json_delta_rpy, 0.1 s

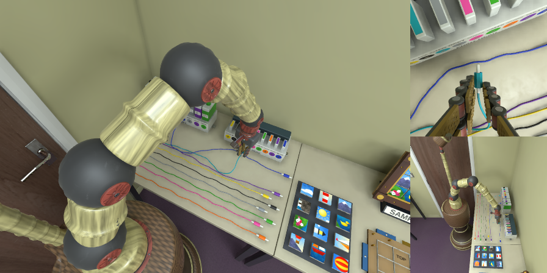R 605 -209 903, 9 -3 -100, -32 -95 1, 13. Base. Camera 60 -253 1708, 54 25 -80, 44 -90 2

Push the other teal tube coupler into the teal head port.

{"arm": {"position": {"x": 4.8, "y": 8.6, "z": -2.0}, "rotation": {"roll": 0.1, "pitch": 0.1, "yaw": 3.9}, "grip": 0.00}}
